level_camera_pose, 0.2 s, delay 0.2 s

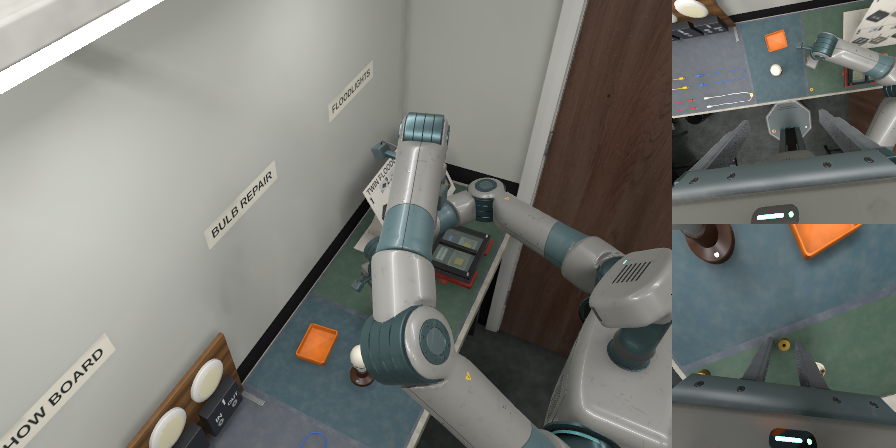R 57 1308 940, 0 100 0, -51 0 86, 40. L 112 782 717, 0 100 0, 49 0 87, 128. Base. Camera 1329, -4 71 71, 100 6 0
R514827485500600500449500586040 L528695429500600500549500587128 B500500500

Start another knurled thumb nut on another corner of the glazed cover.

R514829485
